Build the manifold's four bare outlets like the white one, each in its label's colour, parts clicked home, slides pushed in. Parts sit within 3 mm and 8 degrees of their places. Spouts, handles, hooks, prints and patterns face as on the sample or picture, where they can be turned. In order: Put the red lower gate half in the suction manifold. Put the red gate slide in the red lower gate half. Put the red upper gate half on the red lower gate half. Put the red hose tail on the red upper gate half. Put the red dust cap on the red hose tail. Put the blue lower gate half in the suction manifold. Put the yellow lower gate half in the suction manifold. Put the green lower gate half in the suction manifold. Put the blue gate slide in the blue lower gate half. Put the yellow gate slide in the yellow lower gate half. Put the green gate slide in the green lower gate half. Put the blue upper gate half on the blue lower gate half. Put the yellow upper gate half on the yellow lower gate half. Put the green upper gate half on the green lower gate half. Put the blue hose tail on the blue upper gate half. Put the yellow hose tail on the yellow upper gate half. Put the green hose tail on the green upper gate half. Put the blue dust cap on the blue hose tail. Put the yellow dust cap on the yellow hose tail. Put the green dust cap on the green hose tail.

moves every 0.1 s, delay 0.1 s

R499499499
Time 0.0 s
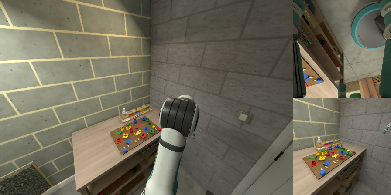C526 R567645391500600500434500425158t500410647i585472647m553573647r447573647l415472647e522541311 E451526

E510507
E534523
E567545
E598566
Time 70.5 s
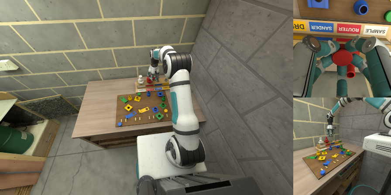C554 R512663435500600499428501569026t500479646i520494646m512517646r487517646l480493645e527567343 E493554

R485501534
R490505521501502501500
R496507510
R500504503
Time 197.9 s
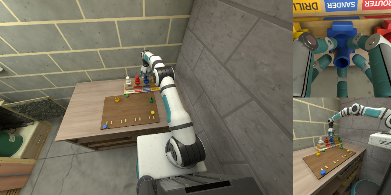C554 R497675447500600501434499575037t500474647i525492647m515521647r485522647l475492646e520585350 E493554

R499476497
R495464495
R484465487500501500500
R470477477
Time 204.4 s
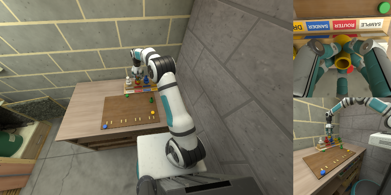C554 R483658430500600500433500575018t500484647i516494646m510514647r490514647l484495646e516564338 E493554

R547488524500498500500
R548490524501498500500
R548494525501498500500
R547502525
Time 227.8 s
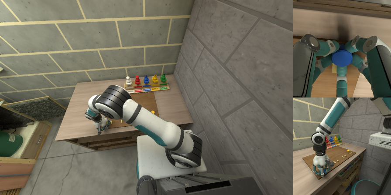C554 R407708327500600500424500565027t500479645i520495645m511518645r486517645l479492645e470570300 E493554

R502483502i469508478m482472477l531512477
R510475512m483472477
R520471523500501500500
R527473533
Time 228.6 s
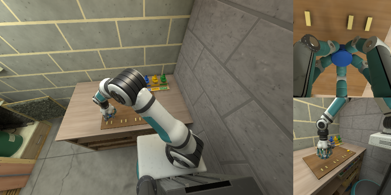C554 R424689350500600500425500567026t500479645i520494645m511518645r486517645l479493645e485556308 E493554

R533483541501502500500
R533484541
R533484541500501500500
R532484542500502499500
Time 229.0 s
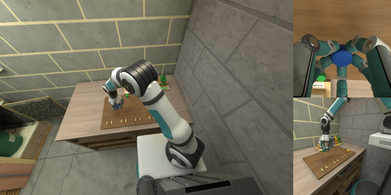C554 R438682369499600500427500568026t500479645i520494645m512517645r487517645l479493645e495553315 E493554

R532486542
R533487542501501500500
R534486542501502500500
R533486542
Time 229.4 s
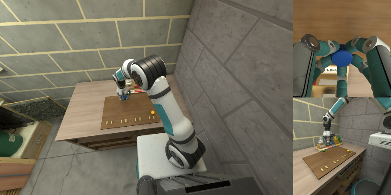C554 R453676388500600500429500570026t500479645i520494645m512517645r487517645l479493645e502553321 E493554

R533487542500501500500
R533488542500501500500
R533488542
R533488542501502500500
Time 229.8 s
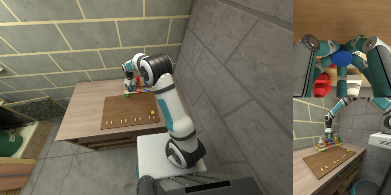C554 R467671407500600500430500571026t500479645i520494645m512517645r487517645l479493645e509557329 E493554

R533488542t500523486i469507478m483471477r522474477l531513476
R534489542
R534491543500501499500
R533491543500502499500
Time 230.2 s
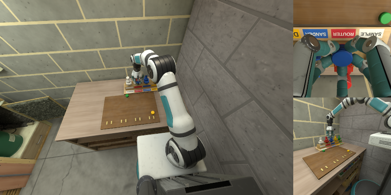C554 R481667426500600500431500573026t500479645i520493645m512517646r488518645l479494645e515565338 E493554

R533492542501502500500
R531494538
R526497532
R518500522500501500500
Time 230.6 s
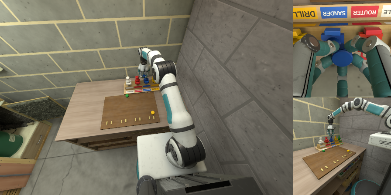C554 R494665443500600500433500574026t500479645i520493645m513517646r488518645l479494645e520578347 E493554

R511502512
R506502505
R502500500501500500500
hold
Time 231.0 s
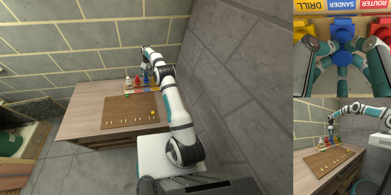C554 R497666447500600500433500574026t500479645i520493645m513517646r488518645l479494645e521583349 E493554

hold
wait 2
R501500499501500500500
R501503499
R501506499501500500500m481472476l531511476
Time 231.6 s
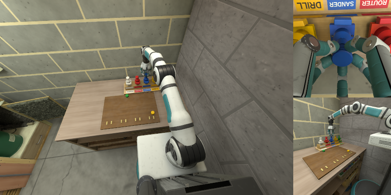C554 R497666447500600501433499574026t500479645i520493645m513517646r488518645l479494645e521582349 E493554

R501509499
R501509499
R501507499
hold
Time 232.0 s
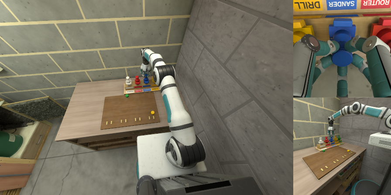C554 R497670447500600501433499574026t500479645i520493645m512517646r488518645l480493645e521584350 E493554

R501501499
hold
hold
R502503499
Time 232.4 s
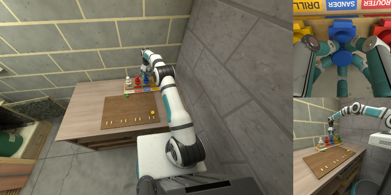C554 R497671447500600501433499574026t500479645i520493645m512517646r488518645l480493645e520584350 E493554

R502507499
R501510498
R501514499
R501516499i469511477m480473477r519473477l531510478
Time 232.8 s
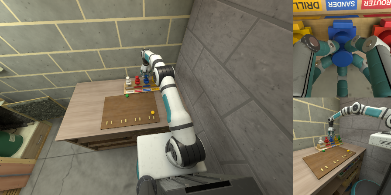C554 R497672448500600502433499574026t500479645i520493645m513517645r488517645l480493645e520585351 E493554

R501517499
R501518499
R501517499
R501512499
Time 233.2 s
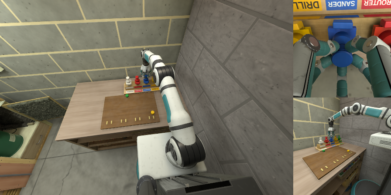C554 R496672449500600502433498574026t500479645i520494645m512517645r487517645l480493645e520585352 E493554

R501506499
R501502499
R502498499
hold
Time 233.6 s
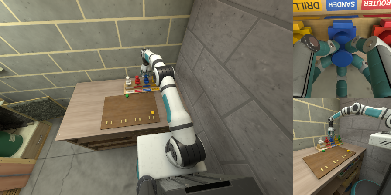C554 R497671447500600501433499574026t500479645i520494645m511517645r487517645l480492645e520584350 E493554

R501498499
hold
hold
Rt500512493i483505490m490485490r511485490l517506490
Rt500499500i499500500m500499500r500499500l501500500
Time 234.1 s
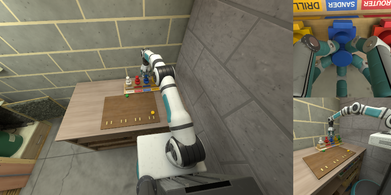C554 R497671447500600501433499574027t500479645i520494645m511518645r486517645l479492645e520584350 E493554

Ri501500500m501500500r500501500l499500500
Rm500501500
R502499499t500500499i500500499m500500499r500500499
Ri500500499m500500499r500500499l500500499
Rt500497499i502499499m501502499r499502499l497500499
Rt500497500
